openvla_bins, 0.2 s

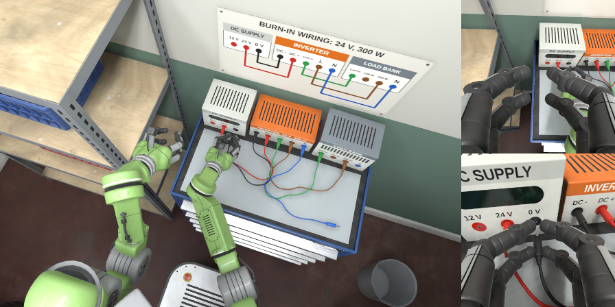R 1 -48 1176, 37 -62 69, 91 38 -14, 3, tips 18 -10 147, 18 10 147, -18 11 147, -18 -11 147. L -171 -42 900, 23 -45 86, 95 29 -10, 18, tips 18 17 146, 18 -17 146, -18 -17 146, -18 17 146. Base. Camera 1141, 1 -36 -93

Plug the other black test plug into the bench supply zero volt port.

129 127 129 128 128 128 6 128 128 128 128 128 128 128 128 128 128 129 128 128 128 128 128 128 128 36 128 128 128 128 128 128 128 128 128 128 128 128 128 128 128
